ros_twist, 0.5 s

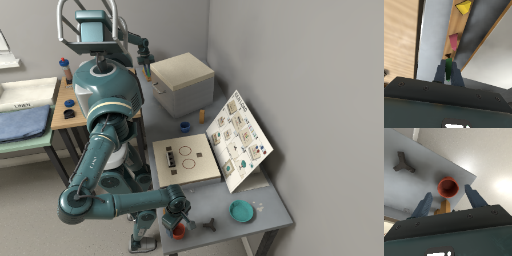R 225 -484 75, 1 0 -100, -76 -66 -1, 78. L 217 671 55, 4 -21 -98, 99 17 0, 14. Base. Camera 176 -957 1038, 16 71 -69, 98 -21 0

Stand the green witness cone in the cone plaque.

right_twist: {linear: {x: 0.000, y: 0.000, z: 0.000}, angular: {x: 0.00, y: 0.00, z: 0.00}}
right_gripper: {position: 0.078}
left_twist: {linear: {x: 0.062, y: -0.083, z: 0.202}, angular: {x: 0.01, y: 0.00, z: -0.37}}
left_gripper: {position: 0.009}
cmd_vel: {linear: {x: 0.000, y: 0.000}, angular: {z: 0.000}}
